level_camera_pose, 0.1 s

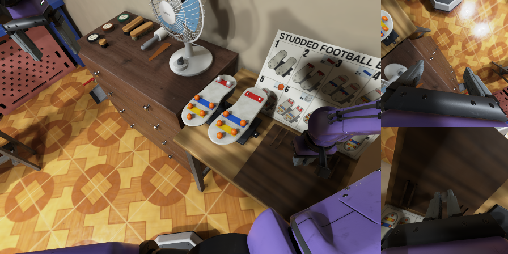R 276 619 256, 0 100 1, -100 0 3, 17. L -383 264 442, 0 100 0, -100 0 -10, 94. Base. Camera 681, -10 83 55, 99 13 0
R569655314500600501400500503017 L404566360500600500400500490094 B500500500

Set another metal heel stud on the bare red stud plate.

R567644318500600500408501460000
